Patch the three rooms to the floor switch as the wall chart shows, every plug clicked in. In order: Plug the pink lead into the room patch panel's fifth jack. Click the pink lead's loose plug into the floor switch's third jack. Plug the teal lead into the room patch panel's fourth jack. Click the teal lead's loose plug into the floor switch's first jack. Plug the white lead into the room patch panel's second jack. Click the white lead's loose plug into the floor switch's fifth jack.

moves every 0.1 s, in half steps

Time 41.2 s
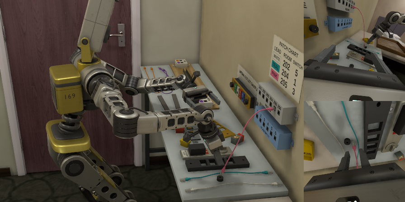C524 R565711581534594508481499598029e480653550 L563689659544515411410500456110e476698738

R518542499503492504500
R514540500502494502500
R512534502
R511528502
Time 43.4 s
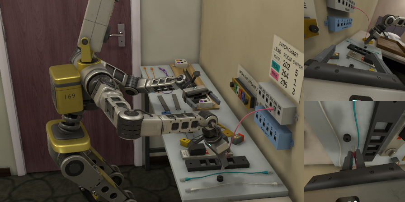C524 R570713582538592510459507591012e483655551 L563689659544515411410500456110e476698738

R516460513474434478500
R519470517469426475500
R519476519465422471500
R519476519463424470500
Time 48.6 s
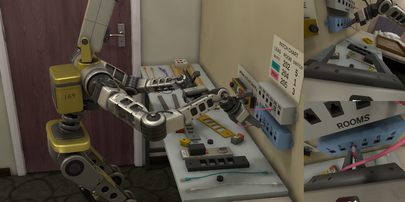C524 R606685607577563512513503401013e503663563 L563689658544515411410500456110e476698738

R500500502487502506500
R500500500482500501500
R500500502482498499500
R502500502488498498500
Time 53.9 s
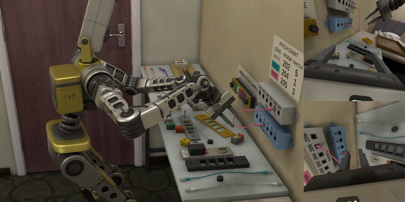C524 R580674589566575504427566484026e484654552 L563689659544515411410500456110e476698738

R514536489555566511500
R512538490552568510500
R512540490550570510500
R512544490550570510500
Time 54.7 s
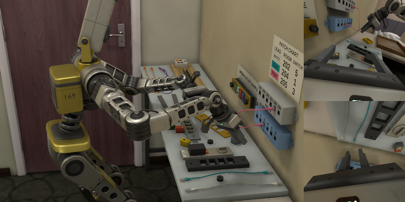C524 R586692585558582500458530586026e490658554 L563689659544515411410500456110e476698738

R542562499536554506500e540518522
R559566502527542504500
R568562505521532503500
R556552507513522504500
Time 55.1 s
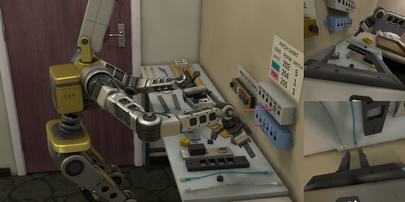C524 R596705585554584500492505600026e501663561 L563689659544515411410500456110e476698738

R539536506508514501500
R521516503
hold
R500500500500500500500
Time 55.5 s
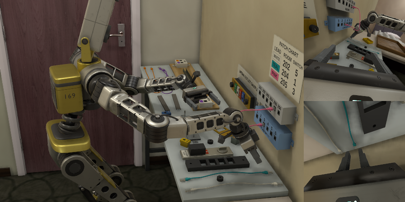C524 R603712586553585500501500600026e505666566 L563689659544515411410500456110e476698738

hold
hold
hold
R510514498
R522530498500498498500
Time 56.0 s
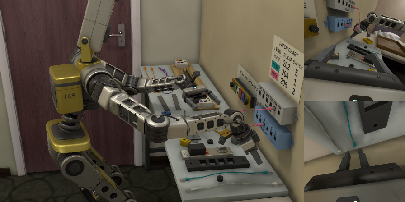C524 R605714586553585500501500600026e506666566 L563689659544515411410500456110e476698738

R528542499500496498500
R530544499499496496500
R526540500
R522534500
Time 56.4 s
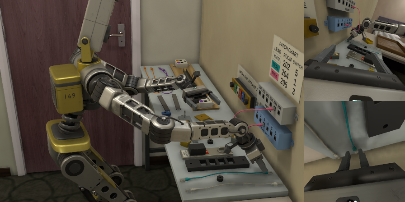C524 R610722586555584501499500600026e510670571 L563689659544515411410500456110e476698738

R518526501
R514522500
R508514501
hold
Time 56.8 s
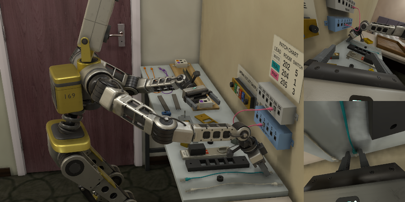C524 R613726586555584501499500600026e512673575 L563689659544515411410500456110e476698738

R502504502500498500494
hold
R502504500
hold
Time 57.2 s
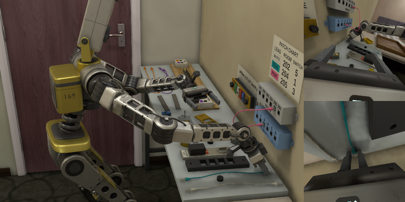C524 R613726586555584501498500600020e512673575 L563689659544515411410500456110e476698738

R502504500500502500480
hold
hold
hold
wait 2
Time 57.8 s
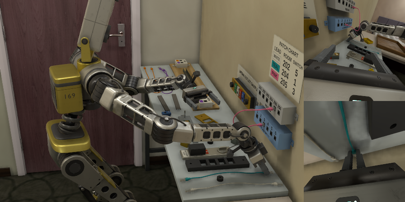C524 R613726586555584501499500600012e512673575 L563689659544515411410500456110e476698738

R488482498
R473458494
R456430493500498498500
R442414493
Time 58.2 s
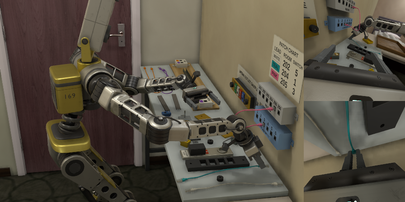C524 R606716585555583501498500600012e507669568 L563689659544515411410500456110e476698738

R432406493501496496500
R426404492501492494500
R420404493503488493500
R420404495503488493500
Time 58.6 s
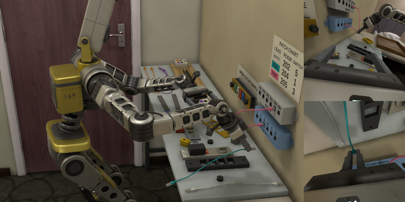C524 R590695583559580505492500600012e493659556 L563689659544515411410500456110e476698738

R433402499501488492500
R448396503501486492500
R467388508503486491500
R486382511503486491500
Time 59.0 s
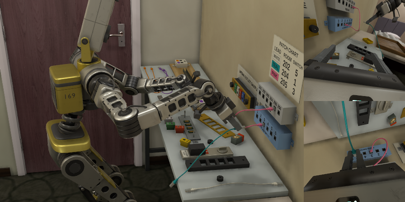C524 R580672584564576511483500598012e482652551 L563689659544515411410500456110e476698738

R505390515501488492500
R520406521501490494500
R541434530501492494500e571512537
R559462537501494496500e574508544 Le498498498
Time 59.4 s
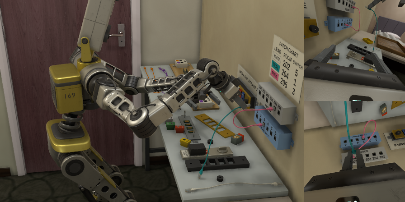C524 R586654589566573517475500597012e493655556 L563689659544515411410500456110e476698738

R571494539e566506546 Le500502498
R571518535500500498500
R560526529
R542526519500500498500
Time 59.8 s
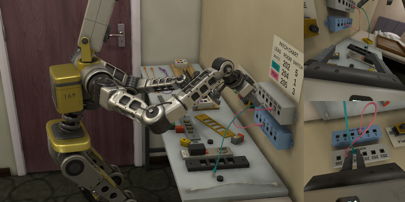C524 R600658596566573518474500597012e505656565 L563689659544515411410500456110e476698738

R522516511
R507506503
hold
hold
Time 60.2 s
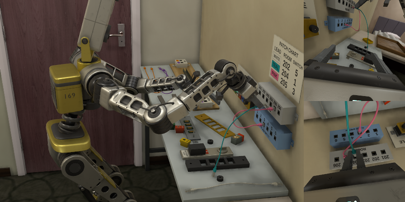C524 R601659597567572518474500597012e507657566 L563689659544515411410500456110e476698738

R510498500
R518498501
R519498503
R516500501
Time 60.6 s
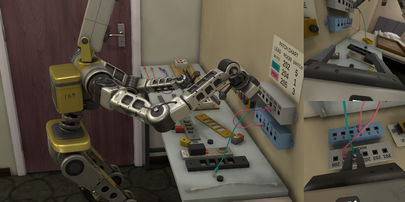C524 R605659597567572518474500597012e509657569 L563689659544515411410500456110e476698738

R514500502
R514500502
R511502502
R508506501
